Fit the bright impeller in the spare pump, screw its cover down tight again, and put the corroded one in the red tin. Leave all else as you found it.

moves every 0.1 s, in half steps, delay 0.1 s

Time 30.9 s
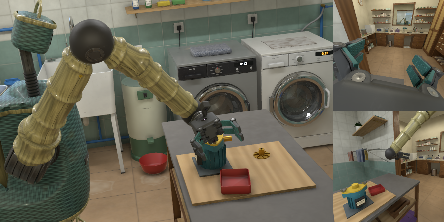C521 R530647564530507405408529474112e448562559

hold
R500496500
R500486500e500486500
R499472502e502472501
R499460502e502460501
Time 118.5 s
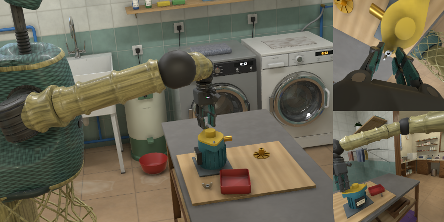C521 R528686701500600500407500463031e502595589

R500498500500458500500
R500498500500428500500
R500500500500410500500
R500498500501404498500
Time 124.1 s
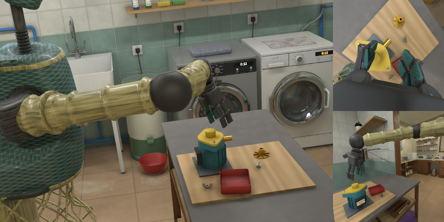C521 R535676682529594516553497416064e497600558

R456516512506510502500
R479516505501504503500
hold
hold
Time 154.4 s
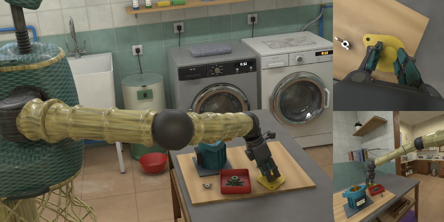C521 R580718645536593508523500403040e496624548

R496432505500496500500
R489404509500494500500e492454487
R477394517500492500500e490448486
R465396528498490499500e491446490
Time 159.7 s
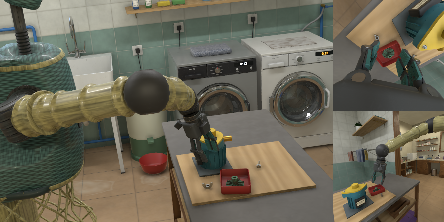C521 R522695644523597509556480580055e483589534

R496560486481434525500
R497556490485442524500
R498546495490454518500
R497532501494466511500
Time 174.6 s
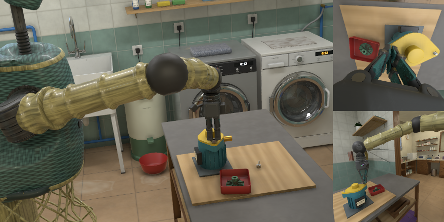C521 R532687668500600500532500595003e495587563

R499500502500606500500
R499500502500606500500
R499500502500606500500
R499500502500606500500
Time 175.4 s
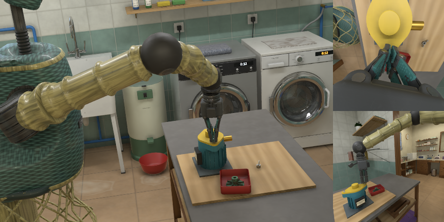C521 R532687668500600500594500467003e492574570

R499500502498610499500
R499500502500610500500e486452540
R499500502500610500500
R499500502498612499500
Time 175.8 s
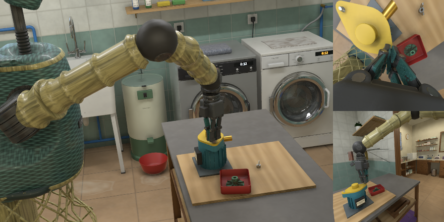C521 R532687668500600501540501408003e489564577

R499500502498612499500
R499502502500612500500
R499502502500610500500
R499502502499610502500e474454563
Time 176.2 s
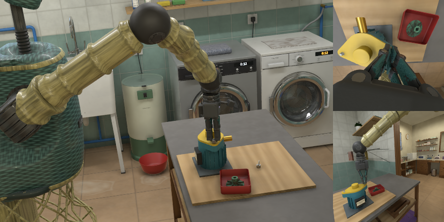C521 R532687668500600501459501409003e485555587

R499502502499612502500
R499502502497612501500
R499502502498612499500
R497502501498594499500
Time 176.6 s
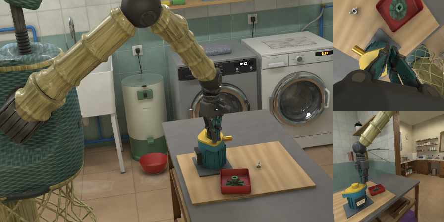C521 R532687668500600500405500469003e478545601

R497502501498550499500
hold
R497502501499502502500
hold
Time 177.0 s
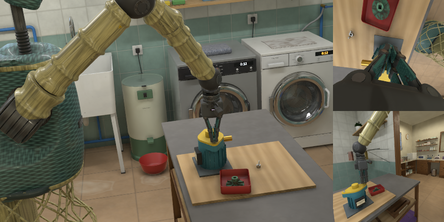C521 R532687668500600500400500502003e476543606

hold
R497500501500498500526
R497498501500492500500
R499490502500466500500
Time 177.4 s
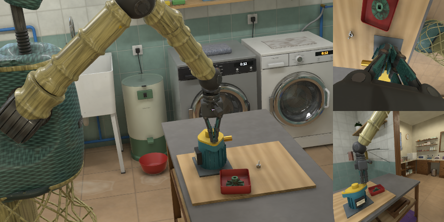C521 R531686669500600500400500502018e476543606

R502484501500434500500
R503482499500410500500
R501484498500398500500e522530436
R500490500500394500500
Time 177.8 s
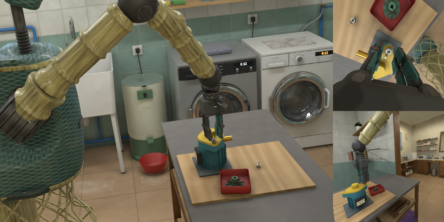C521 R532683669500600500413500452032e480548593

R499496502500390500500
R500500500500390500500
R501500498500390500500
R500500500500388500500
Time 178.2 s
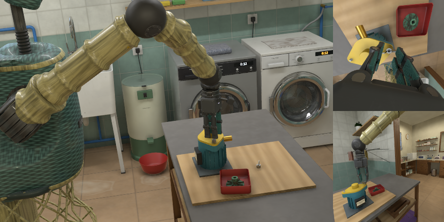C521 R532683669500600500476500403032e486558581

R499500502500388500500e518544460
R499500502500390500500
R499500502500390500500
R500500500500390500500
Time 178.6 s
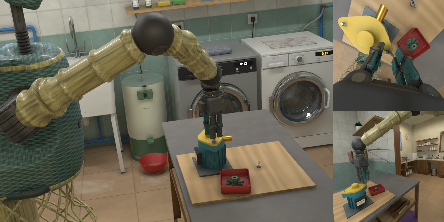C521 R532682669500600500555500417032e490568573

R500500500500392500500
R500500500500394500500
R500502500500394500500
R500500500500394500500
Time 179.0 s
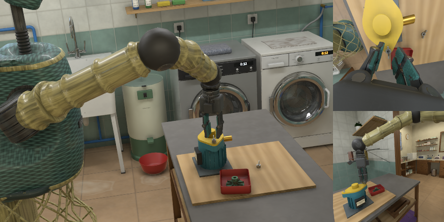C521 R532682669500600500599500483032e492577567

R500500500500394500500
R497500501499394502500
R500500500500394500500
R499500502500394500500
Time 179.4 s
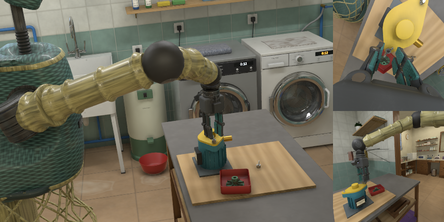C521 R532683669500600500582500558032e494584563

R500500500500394500500
R499500502500394500500
R500500500500394500500
R500500500500394500500
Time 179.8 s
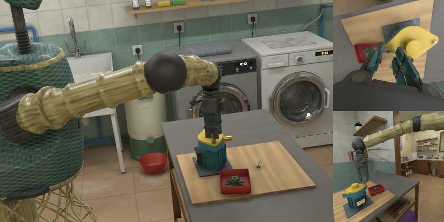C521 R532683669500600500516500599032e495590560

R500500500500394500500
R500502500500394500500
R500508500500396500500
R499514502500404500500
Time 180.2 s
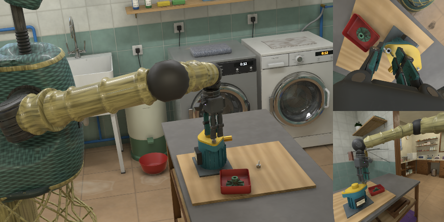C521 R532683668500600500441500581032e496595558

R499518502500424500500
R497520501500450500500
R500512500500476500500
R500504500
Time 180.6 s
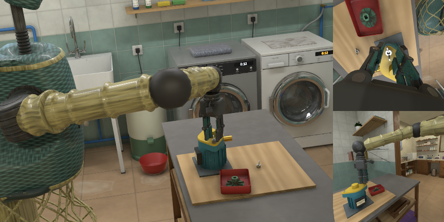C521 R532687669499600500410500543032e497599558

hold
hold
R499498502501504498468
R499498502501514498500
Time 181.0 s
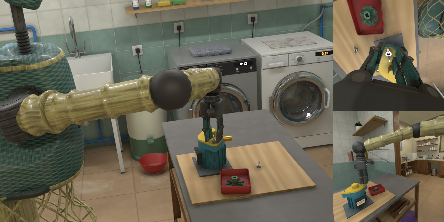C521 R532687669500600500410500544031e497599558

R498498499500548500500
R498500499500582500500
R499500502500598500500
R499500502500602500500
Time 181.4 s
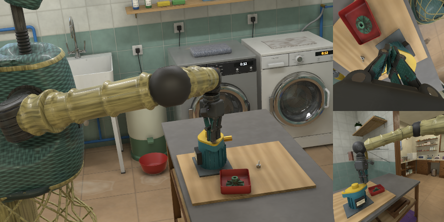C521 R532687669500600500443500582003e497596559

R499500502500602500500
R499500502500602500500
R497500501500604500500
R497500501500606500500
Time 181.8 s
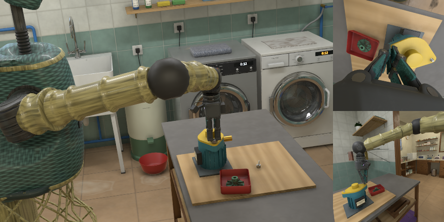C521 R532687668500600500516500599003e496591561

R499500502500606500500
R499500502500608500500
R499500502500606500500
R499500502500606500500
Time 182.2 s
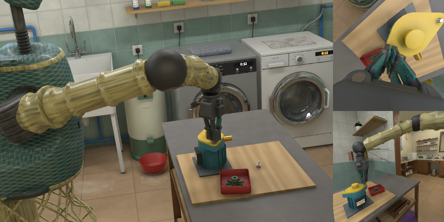C521 R532687668500600500582500558003e495585564

R499500502500608500500
R499500502500608500500
R499500502500606500500
R499500504500606500500
